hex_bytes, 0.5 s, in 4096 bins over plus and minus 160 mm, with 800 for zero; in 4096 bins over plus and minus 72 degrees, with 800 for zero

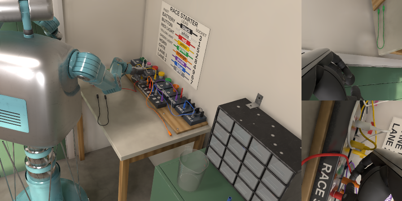R 73 929 1507, 73 48 -48, 56 -4 83, 0, tips 17 35 106, 19 56 108, 7 45 63. L -463 699 1413, -48 87 16, -33 -1 -95, 12, tips 18 -28 107, 17 -66 108, 7 -44 74. Base. Camera 994, 5 58 82, 100 -9 0

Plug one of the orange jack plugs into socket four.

8767DF84A800800800FFF800800800800800800800800800800800800800800800DEC800800800800800800800800800800800800
